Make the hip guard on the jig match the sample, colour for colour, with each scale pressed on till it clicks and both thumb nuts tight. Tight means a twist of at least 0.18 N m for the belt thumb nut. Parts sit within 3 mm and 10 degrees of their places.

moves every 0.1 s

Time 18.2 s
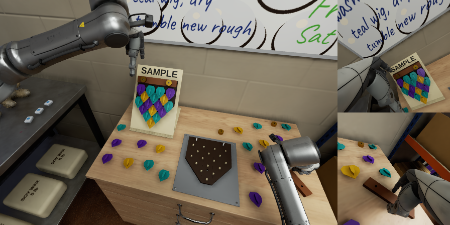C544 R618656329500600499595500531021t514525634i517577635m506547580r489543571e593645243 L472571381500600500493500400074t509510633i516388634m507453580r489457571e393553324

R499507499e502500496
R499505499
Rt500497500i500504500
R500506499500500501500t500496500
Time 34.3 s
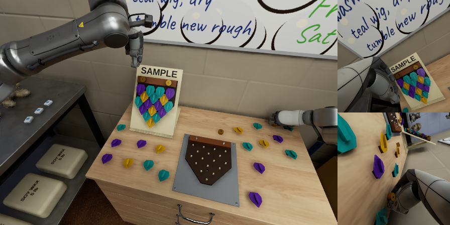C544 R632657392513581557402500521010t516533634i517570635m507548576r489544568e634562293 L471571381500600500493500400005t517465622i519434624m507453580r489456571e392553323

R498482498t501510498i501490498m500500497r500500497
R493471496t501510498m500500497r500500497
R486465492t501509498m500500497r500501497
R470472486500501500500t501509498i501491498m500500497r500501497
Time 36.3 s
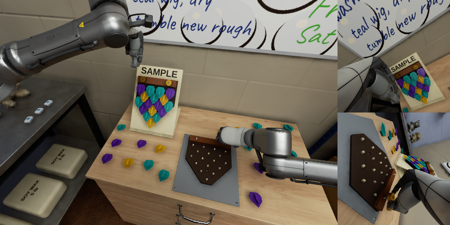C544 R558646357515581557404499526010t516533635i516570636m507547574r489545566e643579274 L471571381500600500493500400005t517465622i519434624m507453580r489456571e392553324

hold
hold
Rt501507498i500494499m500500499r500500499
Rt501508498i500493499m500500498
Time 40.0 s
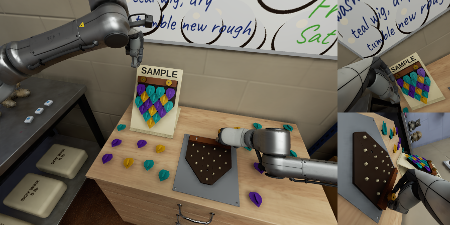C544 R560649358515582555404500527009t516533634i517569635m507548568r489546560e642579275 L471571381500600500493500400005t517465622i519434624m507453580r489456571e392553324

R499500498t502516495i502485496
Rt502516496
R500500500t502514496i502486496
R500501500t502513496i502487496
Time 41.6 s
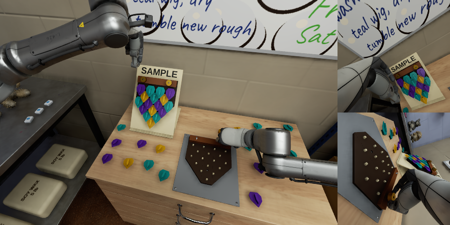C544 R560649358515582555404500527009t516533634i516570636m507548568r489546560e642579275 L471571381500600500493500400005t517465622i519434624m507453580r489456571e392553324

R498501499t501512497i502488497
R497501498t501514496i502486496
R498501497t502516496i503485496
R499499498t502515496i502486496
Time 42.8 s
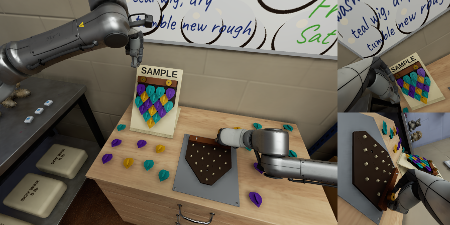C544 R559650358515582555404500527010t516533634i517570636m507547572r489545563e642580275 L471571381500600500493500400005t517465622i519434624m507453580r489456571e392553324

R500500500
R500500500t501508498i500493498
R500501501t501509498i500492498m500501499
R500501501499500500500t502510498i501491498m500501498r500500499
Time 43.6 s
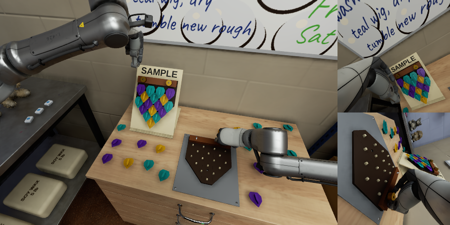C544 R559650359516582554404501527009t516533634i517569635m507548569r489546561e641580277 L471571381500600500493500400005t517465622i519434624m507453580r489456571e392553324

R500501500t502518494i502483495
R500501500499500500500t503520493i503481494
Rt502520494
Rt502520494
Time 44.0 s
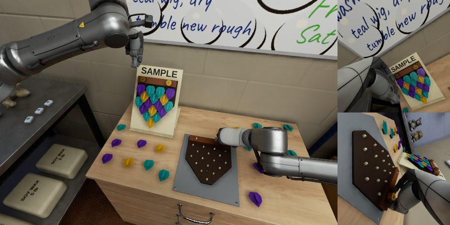C544 R559650359516583554404501527009t516533634i517569635m507548568r489547561e641579277 L471571381500600500493500400005t517465622i519434624m507453580r489456571e392553324

Rt503520494
Rt503520494
R500500500t502519494
hold
R500499499
Rt502519494i502482494
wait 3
R500499500500499500500t502515496i502486496
Rt501506499i501494499
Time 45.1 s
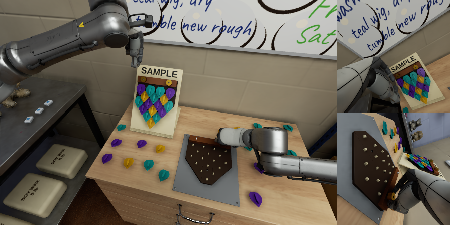C544 R559650359515583554403501526009t516533634i516569635m507548568r489547561e642579277 L471571381500600500493500400005t517465622i519434624m507453580r489456571e392553324

R500499500500499500500t500499500i500501500
R499499500499498499500
R499499500497493498500t500499500i500501500
R500498500495487497500
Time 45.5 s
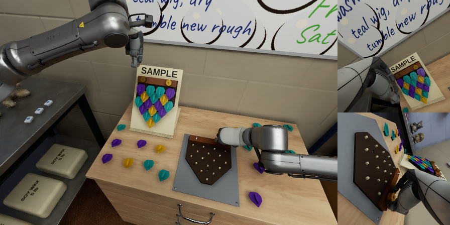C544 R559650359514584553402503521012t515531634i516571635m507548568r489547561e641575279 L471571381500600500493500400005t517465622i519434624m507453580r489456571e392553324

R501498500493484497500t500498500i500502500
R501498500493484497500t499494500i500505500m500500502r500499503e488454529
R500498499493484497500t499493499i500506500m500499506r500499505e483452532
R498498498492483497500t499496500m500498508r500499506
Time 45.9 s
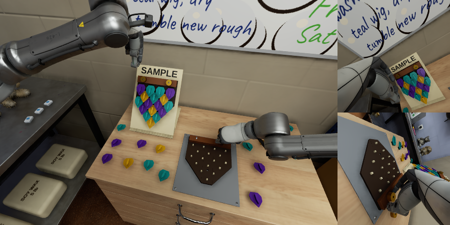C544 R559650359505588547400508496018t515526634i516574635m507548570r489546563e637555290 L471571381500600500493500400005t517465622i519434624m507453580r489456571e392553324

R504498503494487496500t500499500i500504500m499499508r500499506e469449536
R505498503495490496500m499500506r500499505e487486514
R498499496494489498500i500499500m500500502r500498504e495508507
R497499495494489498500m500501502e497514505
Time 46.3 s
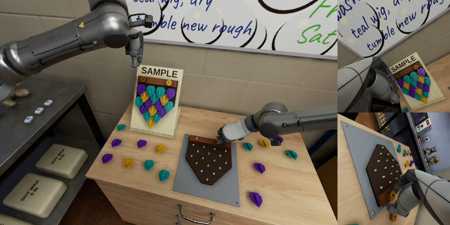C544 R560650360501591541403511477021t514525634i516578635m507546579r489544570e631545297 L471571381500600500493500400005t517465622i519434624m507453580r489456571e392553323

R498499497495489497500e498515503
R499499499495490497500
R500499500495490498500m500500501
R500499501493484497500
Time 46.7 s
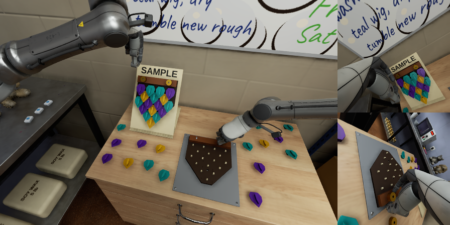C544 R560649359497594535409512461020t514525634i516576635m507547580r489543571e630550299 L471571381500600500493500400005t517465622i519434624m507453580r489456571e392553324

R500499501489474494500e476512525
R500498502486467493500
R498498503485464493500
R498498502487467493500e454512534
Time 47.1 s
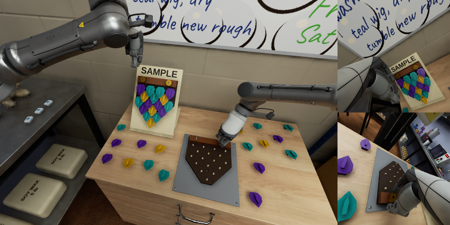C544 R559649359494599515438508422020t514525634i516576635m507547580r489543571e617556310 L471571381500600500493500400005t517465622i519434624m507453580r489456571e392553323

R499498502489473493500
R500498501492480494500
R500499500495487496500
R500499499497493497500
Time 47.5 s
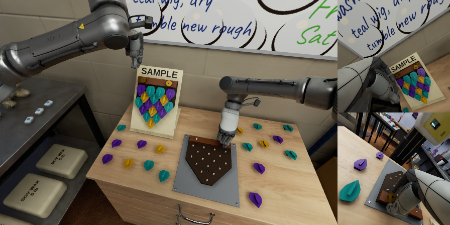C544 R560650359498600501466500406020t514525634i516576635m507547580r489543571e604559318 L471572381500600500493500400005t517465622i519434624m507453580r489456571e392554323

R500500499
hold
hold
hold
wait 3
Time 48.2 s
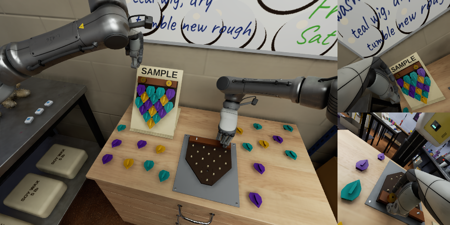C544 R559650359499600500468500405020t514525634i516576635m507547580r489543571e603560318 L471572381500600500493500400005t517465622i519434624m507453580r489456571e392554323

Re499507500
Re503520497
Re506528493
Re504530493
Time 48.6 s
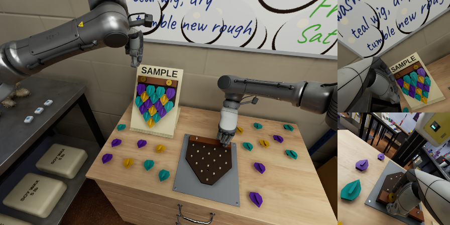C544 R559649359499600500468500405020t514525634i516576635m507547580r489543571e605565316 L471571381500600500493500400005t517465622i519434624m507453580r489456571e392553323

Re502532492
Re499532493
Re497533492
Re494531494
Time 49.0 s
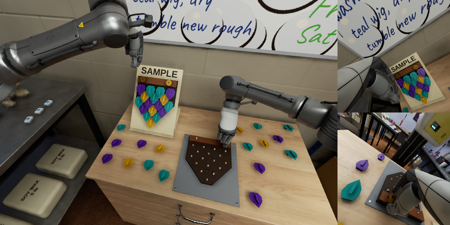C544 R560649359499600500468500405020t514525634i516576635m507547580r489543571e607579312 L471571381500600500493500400005t517465622i519434624m507453580r489456571e392553323

hold
hold
hold
R499501499501501499500t500502500
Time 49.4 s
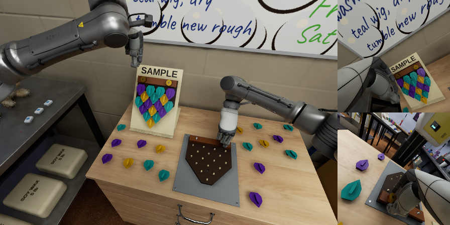C544 R560649359499600500468500405020t514525634i516576635m507547580r489543571e606583311 L471571381500600500493500400005t517465622i519434624m507453580r489456571e392553323

R498502500t501505500i500496500
R499501500500502500500t501505500i500495500e497495503
R500499499500503500500t501505500e499491504
R500498499500503500500t501504500i500495500
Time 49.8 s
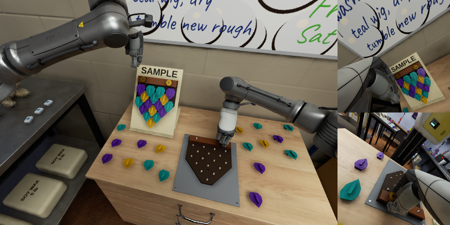C544 R559650359500600500465500406013t515530634i516573635m507547580r489543571e606581312 L471571381500600500493500400005t517465622i519434624m507453580r489456571e392553323

R500499499500507500500t501504500i500495500
R500499499501525500500t500501499i500498499
R500499499501544500500t500504498i501494498m500500499r500501499
R501500499500552501500t500509497i501490497m500500496r500500497
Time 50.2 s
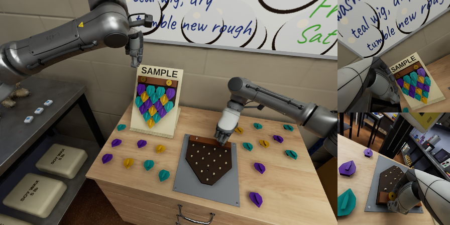C544 R559650360502600501434502425011t516532634i517571635m507547580r489543571e614582307 L471571381500600500493500400005t517465622i519434624m507453580r489456571e393553323

R501499499500554501500t501511497
R501499499501554501500t501510498i501491498m500500496r500500497
R500500499501554501500t500510498m500500497r500500497
R500500499501553500500t500510498m500500497r500500497
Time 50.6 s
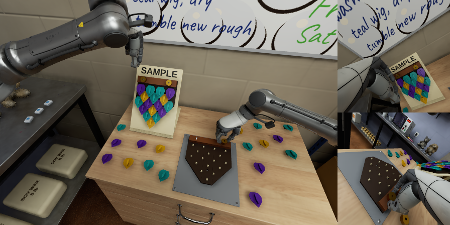C544 R559650360502600499400502498009t516533634i517569635m507547575r489544567e629584292 L471571381500600500493500400005t517465622i519434624m507453580r489456571e392553324

R500500499501552500500t501511497m500500497r500500497
R499500499502549501500t501510497m500500497r500501497
R498500498502547501500t501511497m500500497r500501497
R498500499502549501500t501511497m500500497r500501497
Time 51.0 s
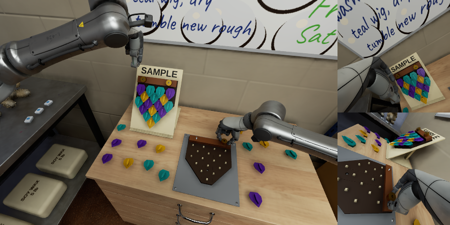C544 R559650360502600498426502567010t516532634i517569635m507547571r489544563e636589280 L471571381500600500493500400005t517465622i519434624m507453580r489456571e392553324

R498500499502552500500
R498500499502553500500t501511497m500501498r500501498
R497500500501554499500
R497500501501554499500
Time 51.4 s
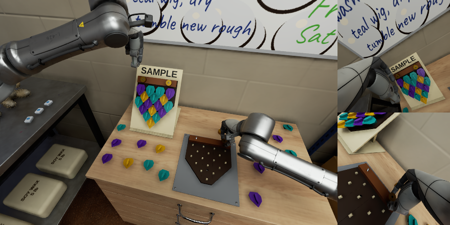C544 R559650360499600498496502600010t515531634i517568635m507548569r489545560e626610275 L471571381500600500493500400005t517465622i519434624m507453580r489456571e392553324

R498500501501554498500t501512497i500494498m500501499r500501500e451535520
R497500500500540498500t502513497
R497499500500518498500t502513497
Rt502513497i501495499
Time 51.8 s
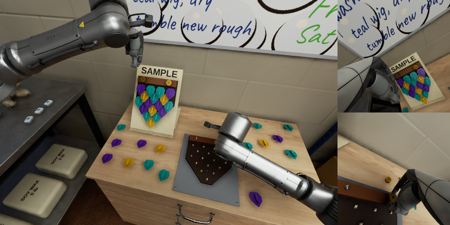C544 R559650360499600499550501586011t515531634i517568635m507549568r489546560e612620280 L471571381500600500493500400005t517465622i519434624m507453580r489456571e393553324

Rt502513497
R500499499500500500500t502512497
Ri501494498
Rt502512497i501493498
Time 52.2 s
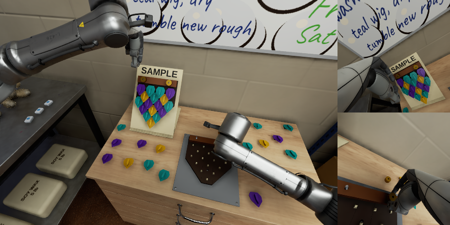C544 R559650360499600499551502586011t515532634i517569635m507549568r489546560e611620280 L471571381500600500493500400005t517465622i519434624m507453580r489456571e392553324

Rt502512497
Rt502512497
R499499501500499500500t501507498i501496499
R499499502501497499500t500501500i500499500
R499499502501494499500t500499500i500501500
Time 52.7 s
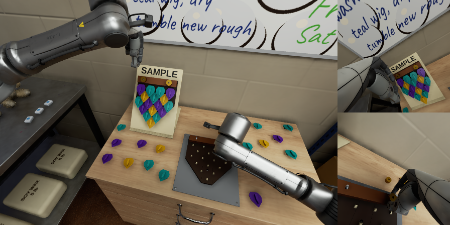C544 R559650360500600499548501588012t515530634i517569635m507549568r489546560e612620280 L471571381500600500493500400005t517465622i519434624m507453580r489456571e392553324

R499499501500492500500
R499498500500482500500t500501500i500502500
R500498499500464500500t500501499i500502500
R501498499500451501500t500500499e543465487
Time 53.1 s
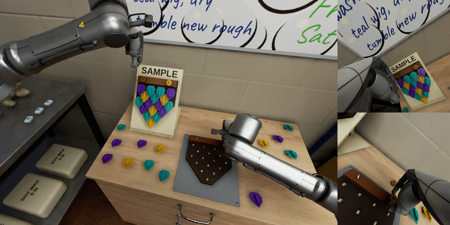C544 R559650360501600498509501600016t515528634i517571635m507549568r489546560e620615277 L471571381500600500493500400005t517465622i519434624m507453580r489456571e393553324

R501497499500447501500
R501497499500447502500
R501498499500447502500
R501497499500448502500t500502500
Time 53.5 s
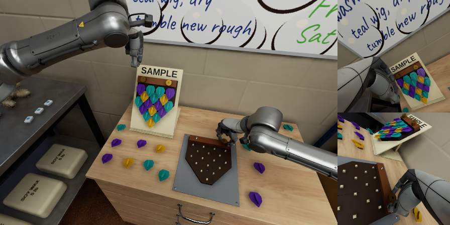C544 R559650360503600499434502575016t515528634i517571635m507549568r489546560e634595277 L471571381500600500493500400005t517465622i519434624m507453580r489456571e392553324

R500497499500450502500t500501500e507448526
R501498499500452502500
R501497500499451501500t500499500i500501500m500499502r500499502
R499497499499450501500m500499505r500498505
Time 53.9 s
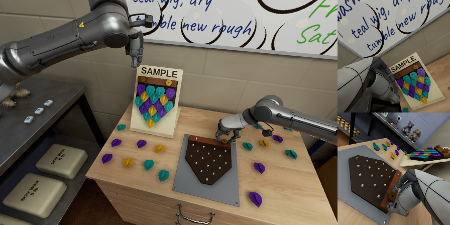C544 R559650360502600501401502511016t515528634i517572635m507548569r489546561e634579288 L471571381500600500493500400005t517465622i519434624m507453580r489456571e392553324

R498497499499448501500i500501500m500499505
R498497499499447501500
R498498498498446500500m500500502
R499499498499446499500e456495540
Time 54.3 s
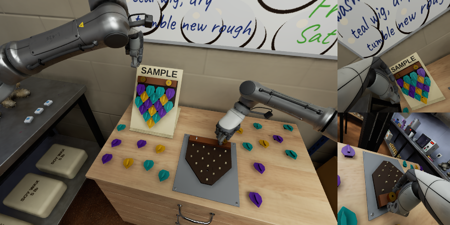C544 R559650360500600501423501436016t515528634i517573635m507548573r489544565e620580302 L471571381500600500493500400005t517465622i519434624m507453580r489456571e392553323

R499500499499447499500m500500502r500500501e455491538
R499500499499452499500m500500502r500500503
R500499499499471499500m500500502
Rm500500502
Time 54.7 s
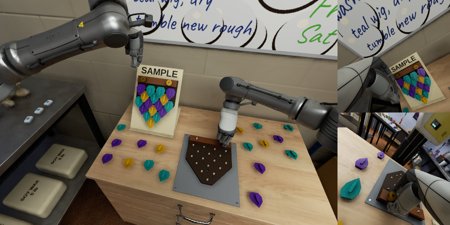C544 R559650360499600501468500405016t515528634i517573635m507547575r489544568e607578313 L471571381500600500493500400005t517465622i519434624m507453580r489456571e393553323

Rm500500502r500500501
hold
hold
hold
